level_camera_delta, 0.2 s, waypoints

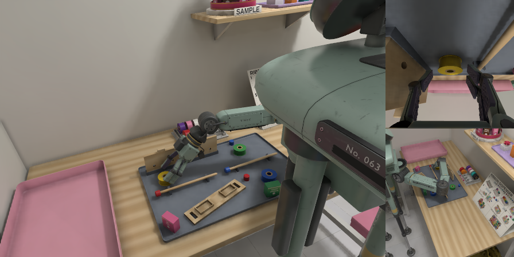R -141 622 739, -67 70 -22, 32 0 -95, 74. Base. Camera 668, -4 51 86, 100 7 0

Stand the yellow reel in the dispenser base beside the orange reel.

R496511499 B500500500
